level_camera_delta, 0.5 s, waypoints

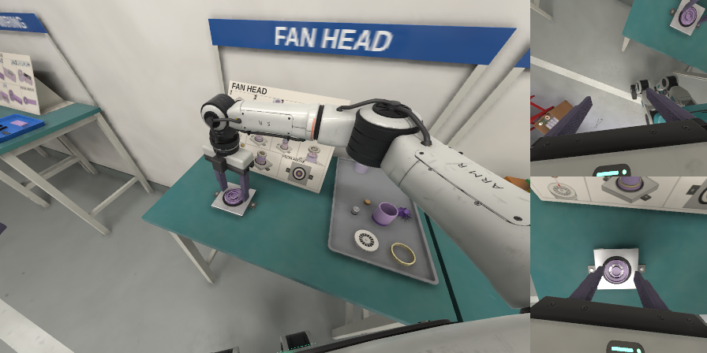R -96 427 360, 0 100 0, 87 0 -50, 73. L -391 188 87, 0 100 0, 99 0 17, 128. Base. Head -10 45. Camera 1273, 0 71 71, 100 0 0

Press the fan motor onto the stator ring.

R606485487500500499473 L500500500 B500500500
